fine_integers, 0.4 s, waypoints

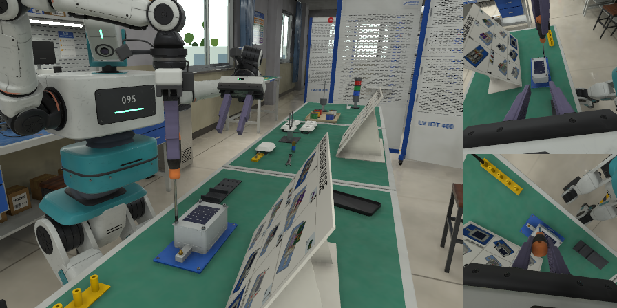R 468 -139 231, 1 0 -100, -69 72 0, 33. L 430 108 229, 20 -68 -71, -96 -29 0, 46. Base. Camera 959 -608 427, -57 77 -29, 81 59 1
46824,-13890,23106,-11663,29118,-39,3254,42983,10765,22879,20404,-15231,8448,4635,0,0,0

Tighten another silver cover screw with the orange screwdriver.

46797,-13942,24001,-18903,25064,-31,39,43022,10761,22882,20407,-15228,8445,4635,-3,1,-1
